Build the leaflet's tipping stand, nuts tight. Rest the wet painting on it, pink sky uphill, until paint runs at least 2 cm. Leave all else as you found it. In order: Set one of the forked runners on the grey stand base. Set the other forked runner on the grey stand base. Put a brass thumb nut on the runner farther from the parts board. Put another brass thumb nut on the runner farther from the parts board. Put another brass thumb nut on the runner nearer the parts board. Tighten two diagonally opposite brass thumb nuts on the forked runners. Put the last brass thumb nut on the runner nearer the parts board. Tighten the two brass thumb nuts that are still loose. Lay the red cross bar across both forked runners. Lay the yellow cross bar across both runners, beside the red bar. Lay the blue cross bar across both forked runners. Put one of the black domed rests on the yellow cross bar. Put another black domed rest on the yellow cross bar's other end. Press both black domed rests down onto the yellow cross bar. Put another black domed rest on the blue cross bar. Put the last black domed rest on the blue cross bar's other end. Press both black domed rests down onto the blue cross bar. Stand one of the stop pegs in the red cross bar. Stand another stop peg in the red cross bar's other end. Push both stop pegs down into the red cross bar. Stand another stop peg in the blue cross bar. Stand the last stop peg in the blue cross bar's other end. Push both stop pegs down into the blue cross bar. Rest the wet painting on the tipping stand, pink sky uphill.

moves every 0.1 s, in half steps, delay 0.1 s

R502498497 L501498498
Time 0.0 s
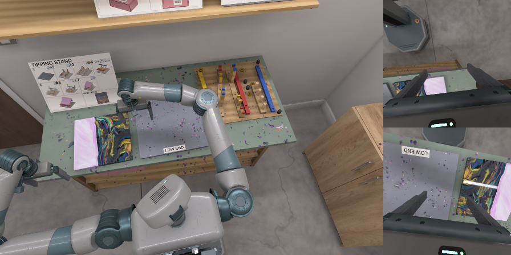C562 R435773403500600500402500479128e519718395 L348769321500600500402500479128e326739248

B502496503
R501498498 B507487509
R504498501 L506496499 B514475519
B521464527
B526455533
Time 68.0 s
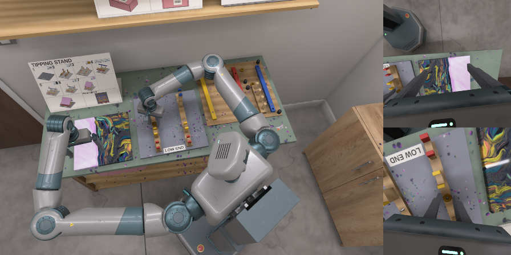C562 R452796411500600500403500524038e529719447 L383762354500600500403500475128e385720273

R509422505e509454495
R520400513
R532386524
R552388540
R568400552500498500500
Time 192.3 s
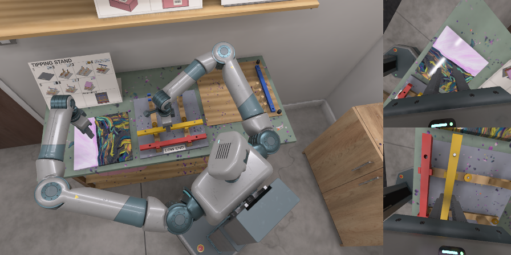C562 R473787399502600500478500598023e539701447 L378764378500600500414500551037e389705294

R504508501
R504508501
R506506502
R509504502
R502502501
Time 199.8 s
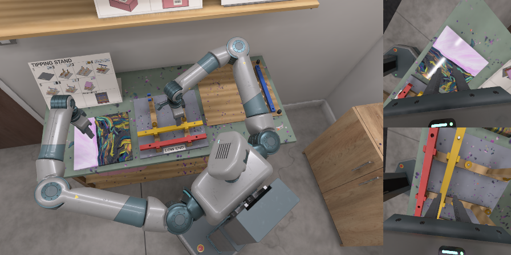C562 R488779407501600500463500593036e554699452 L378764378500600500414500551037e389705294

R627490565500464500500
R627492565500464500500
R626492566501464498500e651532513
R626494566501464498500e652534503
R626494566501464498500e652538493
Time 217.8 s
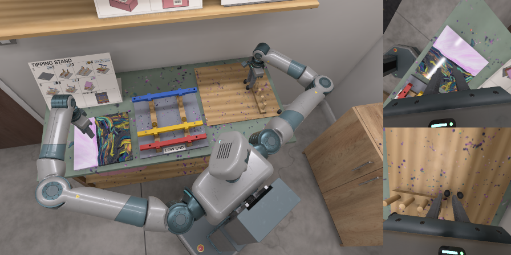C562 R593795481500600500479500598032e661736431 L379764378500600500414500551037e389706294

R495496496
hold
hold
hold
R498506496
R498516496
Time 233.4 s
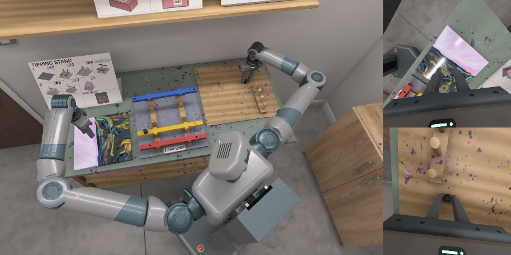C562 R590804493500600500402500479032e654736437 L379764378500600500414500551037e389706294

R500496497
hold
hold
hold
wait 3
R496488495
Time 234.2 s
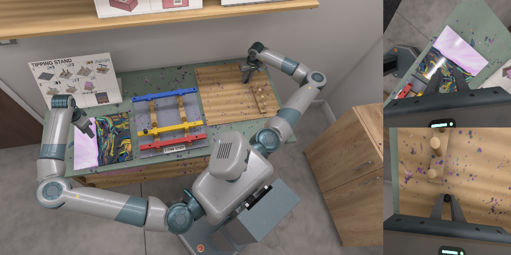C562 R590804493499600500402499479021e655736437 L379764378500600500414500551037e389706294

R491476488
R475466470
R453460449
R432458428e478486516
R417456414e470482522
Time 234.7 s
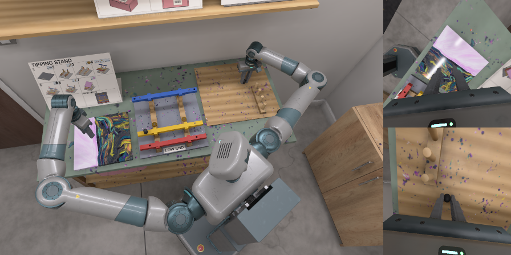C562 R585798488500600500402500479021e654735437 L379764378500600500414500551037e389706294

R408458406e462480529
R406464402e454476533 L502498497
R406466400 L510494500500496500500
R404468398 L523490503500492500500
R404470398 L551492509500484500500
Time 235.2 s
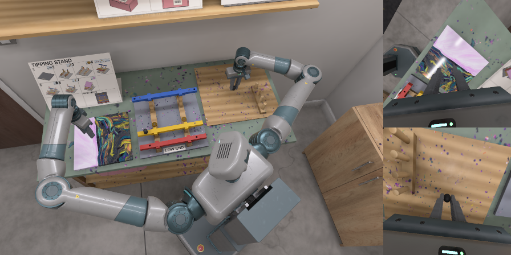C562 R565790468500600501402500479021e648731442 L380764378500600500413500550037e389706294

R404472398 L577496514500476500464
R404474398e411464547 L603502521500466500500e510482523
R404476398e399460546 L617508525500460500500e512478530
R404476398e390458544 L624512525500458500500e515478537
R404478398e380458541 L627514525501458498500e515480542
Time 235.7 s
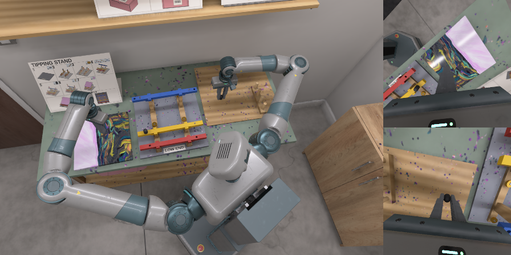C562 R544785447500600501402500479021e631724452 L398764383499600500405499530000e391703297

R404478398497498500500e371458537 L627518525501458498500e518482549
R401480399e363458531 L627522525501458498500e520482556
R402480397e358458524 L627526525500458497500e526482565
R404482398499500502500e355460515 L624528525500458497500
R410486403e360464505 L614528522501462498500
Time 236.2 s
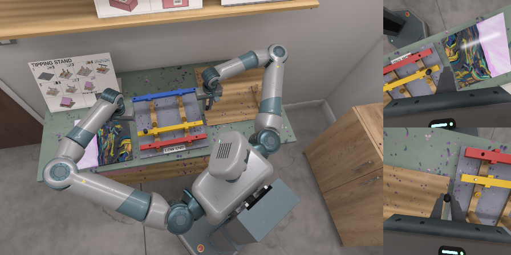C562 R523781426501600500402501478021e604714459 L425769388500600500400500500000e395698307

R417488414e370470498 L601530520501466498500
R437494431e398480495 L576528513501474498500
R457496451 L550524508501484498500
R476500472 L525514504501492498500
L512506501
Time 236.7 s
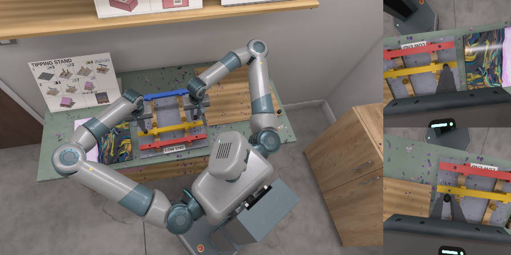C562 R509779411500600500402500479021e578708460 L443775392500600500402500479000e400695319

R498498496 L506500499
L504498498500500500500
hold
hold
hold
hold
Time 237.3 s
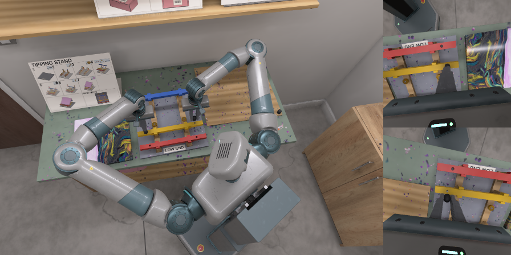C562 R508779410500600500402500479021e577708459 L444776392500600500402500478000e401695320

R503500500 L500498500
hold
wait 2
R503502490
R505504481
R504510478
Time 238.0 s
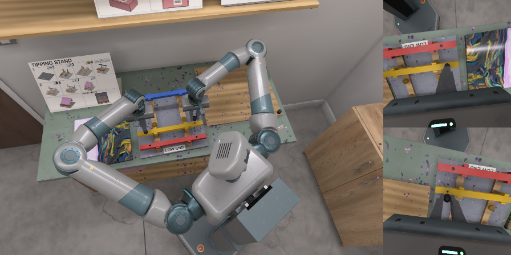C562 R508780410500600500402500478021e577708460 L444775393500600500402500479000e401695320

R505512481
R504514485
R503514492
hold
R500504500
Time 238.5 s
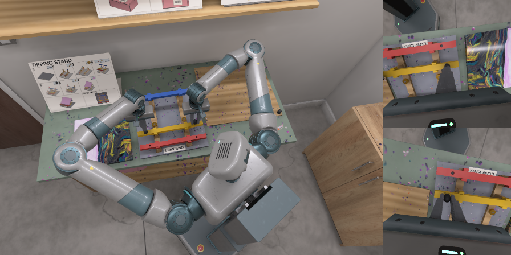C562 R509783407500600500402500479021e575709460 L444775393500600500402500479000e401695320

R500502497
hold
R501500496
R502500497
hold
R503500500
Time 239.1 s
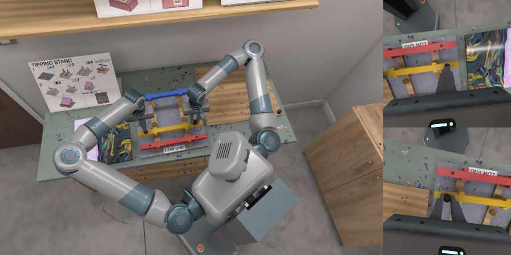C562 R509784407500600500402500478021e574709460 L444775392500600500402500479000e401695320

R503502500
R501502498
hold
hold
hold
R501498498500500500511
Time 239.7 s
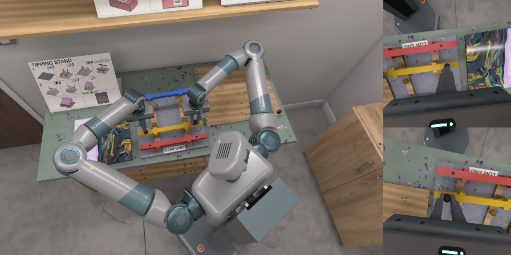C562 R509784407500600500402500479021e574710460 L444775393500600500402500479000e401695320

hold
hold
hold
R500492497
R500480497
R500466497
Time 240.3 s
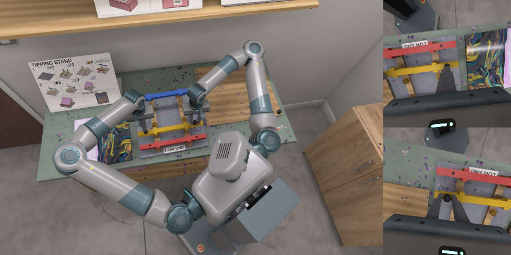C562 R509784407500600500402500479032e574710460 L444775393500600500402500479000e401695320

R501460498
R501466498
R501478498
hold
hold
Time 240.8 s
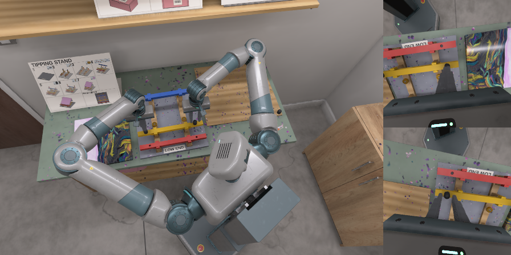C562 R509777407500600500402500478032e575706459 L444775392500600500402500479000e401695320

hold
R501500498500500500468
hold
hold
hold
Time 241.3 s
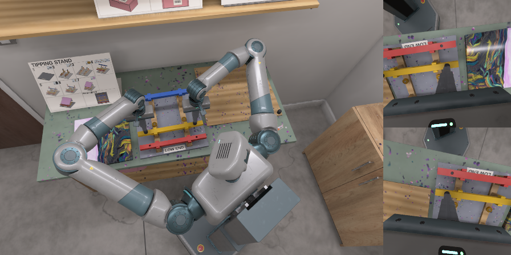C562 R509777407500600500402500479000e575706459 L444775392500600500402500479000e401695320

L501502498
R501504498e498498499 L501510498
R501506498 L501516498
R501508498 L501518498
R500508497 L501516498
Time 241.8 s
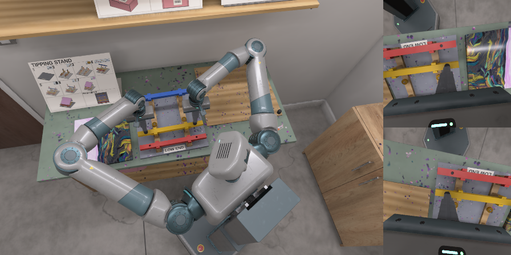C562 R509778407500600500402500479000e575706459 L444777393500600500402500479000e400696320

hold
hold
R501502498
hold
hold
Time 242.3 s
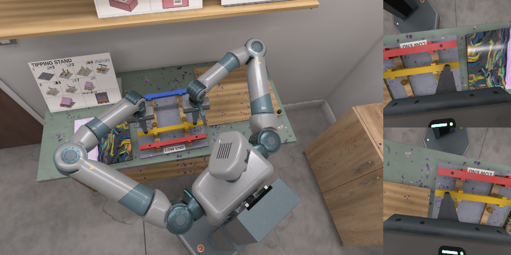C562 R509779407500600500402500479000e575706459 L444779393500600500402500479000e400697321

R501506498 L500506497
R501510498 L500512497
R501516498 L500516497
R501520498 L501520498
R501524498 L501524498
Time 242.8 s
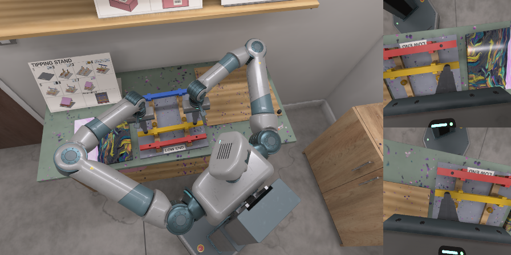C562 R509779407500600500402500479000e575706459 L444779393500600501402500479000e400697321

R501528498 L500526497
L500528497
hold
hold
R502514497 L500516497
R502500497 L500502497
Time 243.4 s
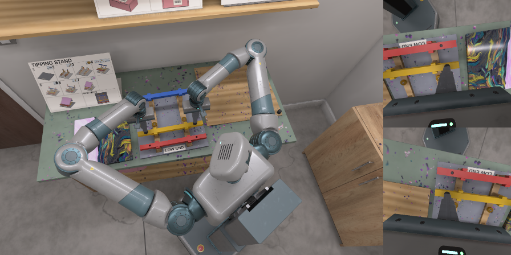C562 R509779407499600501402499479000e575707459 L444779393499600501402500478000e400698321

R504486498 L498484496
R509472502 L492466494
R529466512 L470450490
R552470525e570494501 L443446482
R581482542e607508502 L413454476
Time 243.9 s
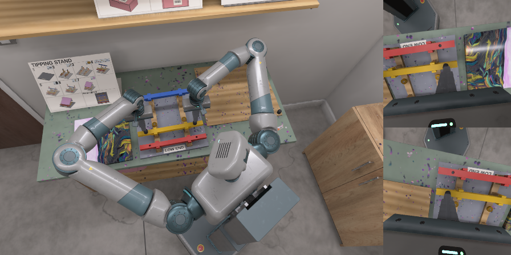C562 R510776408500600500402500479000e578706459 L442775392500600500402500479000e400696319

R603490554e637524499 L390462473
R616494559e655536493 L378470472
R623496560501500498532e662540483 L372476470
R627498555e660544472 L370480468
R629500552e659550461 L369482467
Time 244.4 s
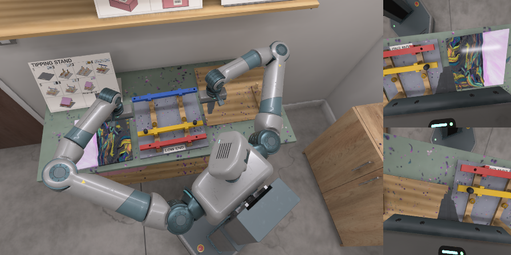C562 R531773419499600500402499478000e607710458 L419767387501600500402501479000e395697305

R630502547501500498500e655558450 L369486467
R631502546e652558437 L370488468
R634502540 L378492469
R634504535 L391494471
R637506532 L416498478e496508492
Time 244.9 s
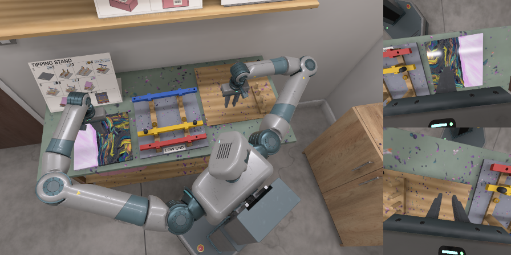C562 R559774429499600500402499478032e641722446 L391764381501600500402501479000e391701296

R636508529 L443500486
R636508526 L470500492
R637510522 L488500496
R638514518
R639518513e581552378
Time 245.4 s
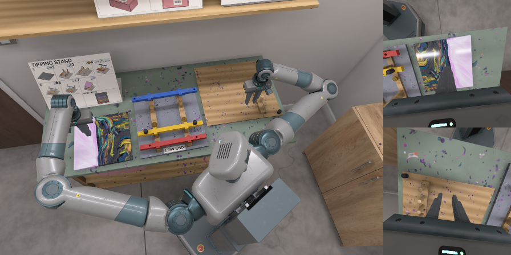C562 R588776436499600500402499478032e667737424 L379764378500600500402501479000e390703294

R638522511e576526369
R636524506e573502359
R637532502e563476352
R631540500e555458353
R616552496e540438366
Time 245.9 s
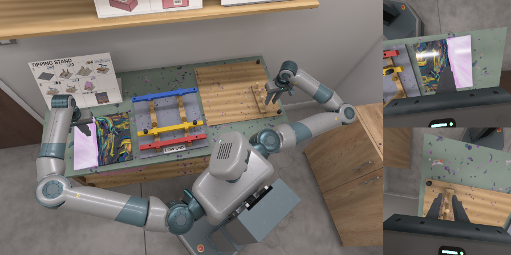C562 R617781438499600499402499478032e684743394 L379764378500600500402500479000e390703294

R596560496e528438388
R565554497e515460428
R537544498
R516526499
hold
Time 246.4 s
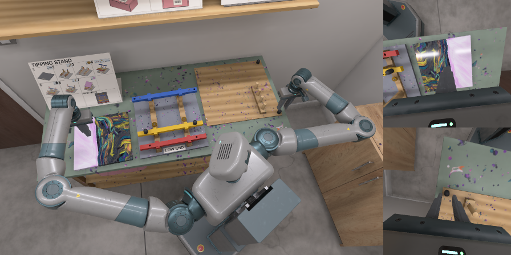C562 R635793437499600500402499478032e690734372 L379764378500600500402500478000e390703294

hold
hold
hold
hold
R497506498
R495516496
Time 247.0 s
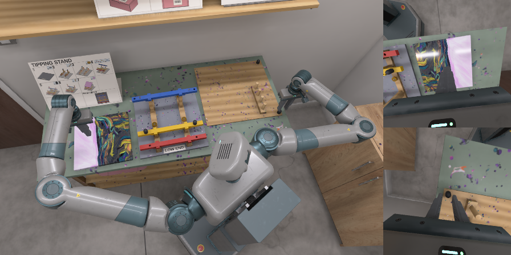C562 R636794437500600500402500478032e690734372 L379764378500600500402500479000e390703294

R495532496
R497542498
R497542498
R500532497
R500518497
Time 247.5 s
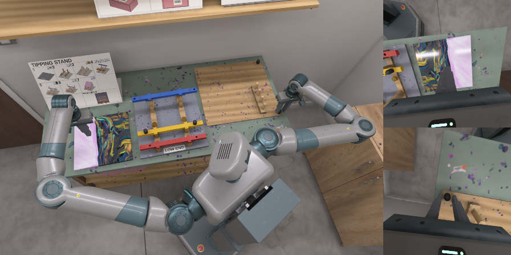C562 R635802437500600500402500478032e690734372 L379764378500600500402500478000e390703294

hold
hold
hold
R500498500500500500468
hold
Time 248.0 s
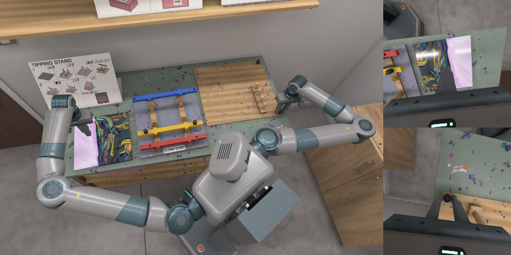C562 R635804437500600500402500478031e690734372 L379764378500600500402500478000e390703294

hold
R500498497
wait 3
R500486497e499508504
R497468498
R486440499
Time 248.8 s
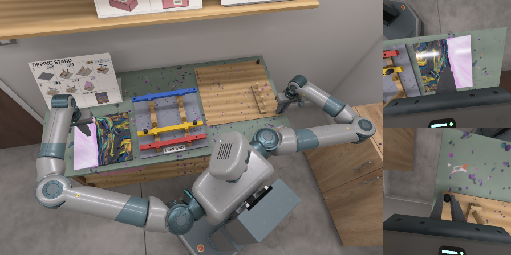C562 R635803437500600500402500478021e690735372 L379764378500600500402500479000e390703294

R471416498
R444404497
R421402497
R401410497e473468600 L500498497
R387420496e462480622
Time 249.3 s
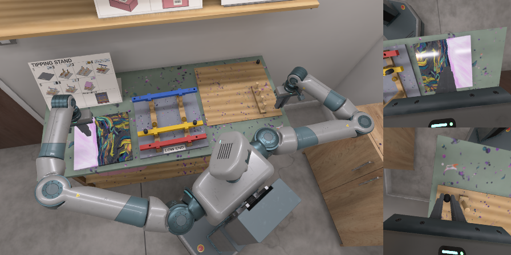C562 R627787437500600500402500479021e688732380 L379764378500600500402500478000e390702294

R377434496e447494641
R371442497e430506656
R370450496e417512661
R367456496
R367462496
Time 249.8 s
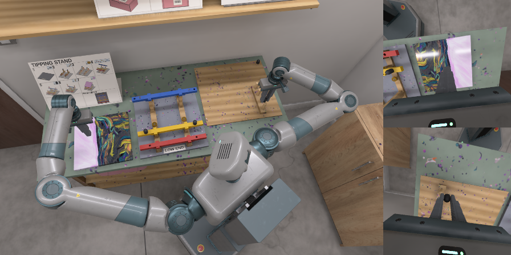C562 R601772437500600500402500479021e677731409 L379764378500600500402500478000e390703294

R364466496
R364470496
R362472495e346506628
R362476495e349492608
R362478495e352470588
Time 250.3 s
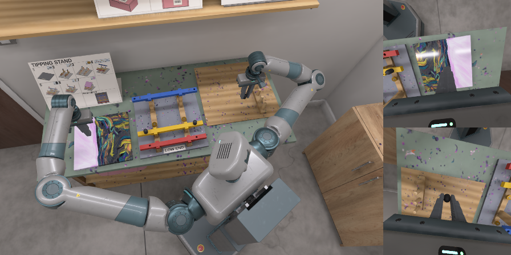C562 R572765438500600500402500479021e649734442 L379764378500600500402500479000e390703294

R362480495e364454569
R361482497e371436552
R363484498e380428539
R363486498e380426529
R363488498e377434522
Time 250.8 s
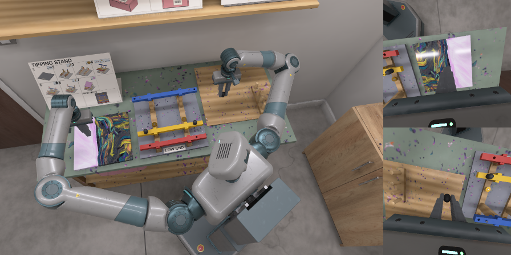C562 R542762437501600500402501478021e619724457 L379764378500600500402500479000e390702294

R363490498e373450518
R363492498e368468514
R363494498e367480509
R362494499
R362496499
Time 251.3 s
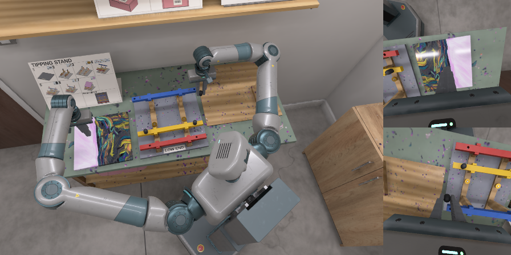C562 R513759437501600500402501479021e591713461 L379764378500600500402500478000e390702294

R362496499
R362496499
R363498498
R363498501
R364500499e375494462
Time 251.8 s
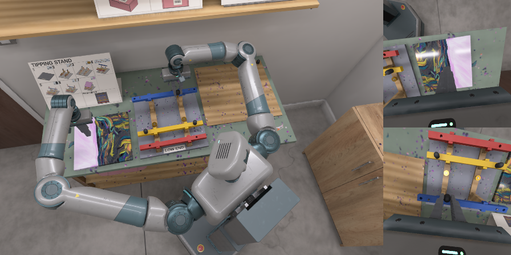C562 R483759437501600500402501479021e562711458 L379764378500600500402500478000e390702294

R363500501
R363500501
R365502502
R372504502
R385506502
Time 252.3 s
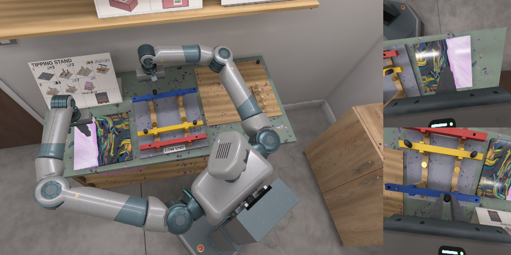C562 R453758437501600500402501479021e535709448 L379764378500600500402500478000e390702293

R413506501
R442506500
R470504502
hold
hold
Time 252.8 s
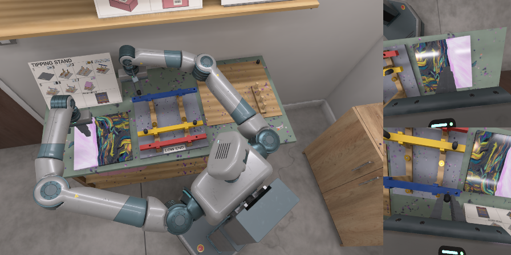C562 R434760437501600500402501479021e518710437 L378764378500600500402500478000e390702293

hold
hold
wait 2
R504498501
R506498502
hold
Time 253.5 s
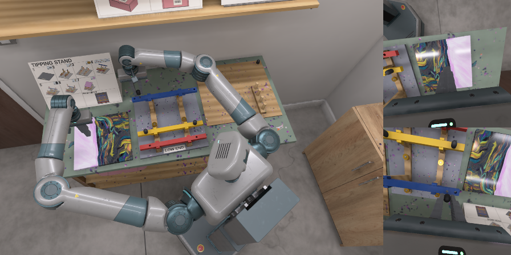C562 R434760438500600500402500478021e518710437 L379764378500600500402500478000e390702293

hold
hold
R506500489
R508504483
R509508479
R508512483
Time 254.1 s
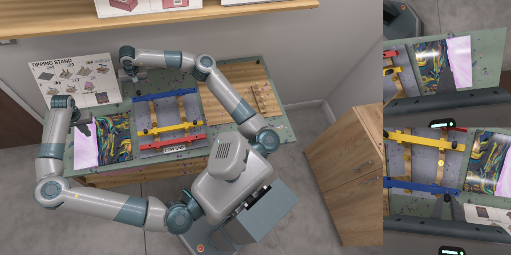C562 R434760437500600500402500478021e518710437 L379764378500600500402500478000e390702293

R507514488
R505514494
R504508498 L503498500
R503504500
hold
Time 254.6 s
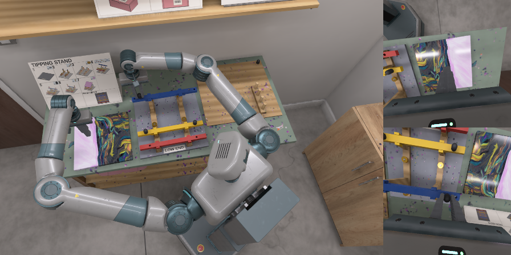C562 R435763434500600500402500478021e519712438 L379764378500600500402500478000e390702293

hold
R504502498
hold
R506502499
hold
R504500501
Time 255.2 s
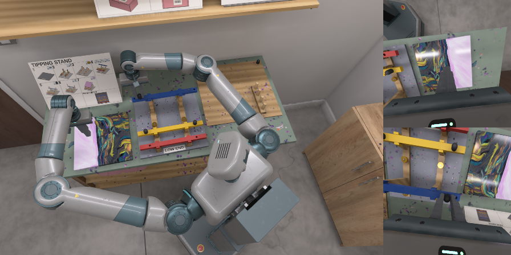C562 R435764434500600500402500478021e519712439 L378764378500600500402500478000e390702293

R503502500
hold
hold
hold
R503498500500500500511
hold
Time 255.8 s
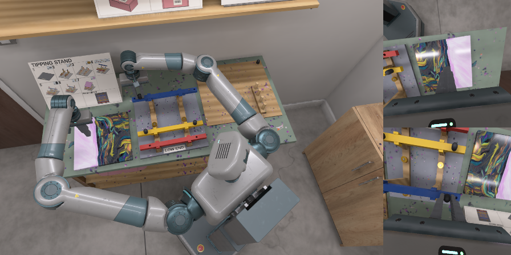C562 R435764434500600500402500478021e519712439 L379764378500600500402500479000e390702293

hold
hold
R503492500
R503478500
R503462500
R504448498
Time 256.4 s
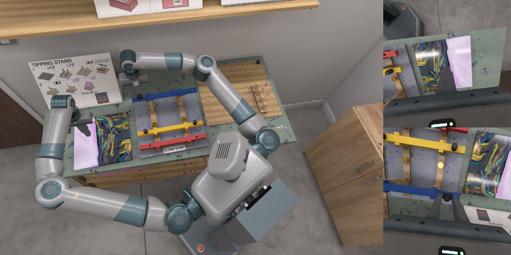C562 R435763434500600500402500479032e519712438 L379764378500600500402500478000e390702293

R510448503
R524462511500502500500
R549480525500504500500
R577494541
R601502555500506500500
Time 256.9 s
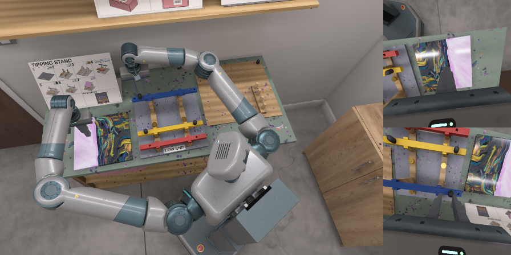C562 R439755437500600500402500480032e521707439 L378764378500600500402500478000e390702293

R618508563500508500500
R623512567500508500500e618500560
R624514568500508500500e624492552
R626516569498508499500e620494544
R626518566498508499500
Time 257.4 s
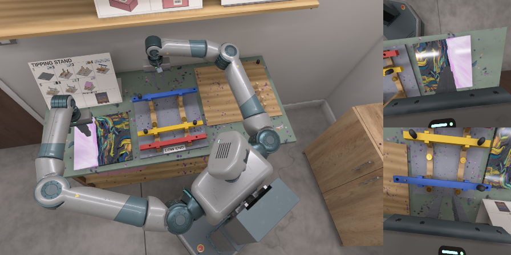C562 R464757451500600501401500485032e545707452 L379764378500600500402500479000e390702293

R627520568498508499500
R624520568500508500500
R624522568500508500500
R624522568500506500500
R626522566498506499500
